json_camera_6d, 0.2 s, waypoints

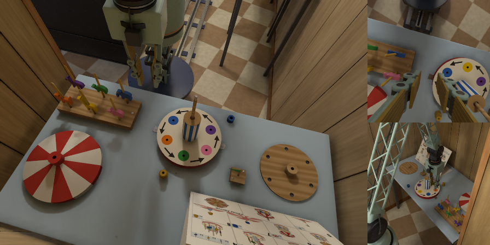R -109 -137 641, -4 49 87, 99 12 -3, 36. Camera 733, 5 -48 -88
{"arm": {"position": [-0.109, -0.137, 0.641], "rotation": [0.122, -0.862, 0.492, 0.992, 0.124, -0.030], "gripper": 0.036}}

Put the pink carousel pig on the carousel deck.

{"arm": {"position": [-0.166, -0.126, 0.628], "rotation": [0.174, -0.856, 0.486, 0.983, 0.178, -0.039], "gripper": 0.036}}
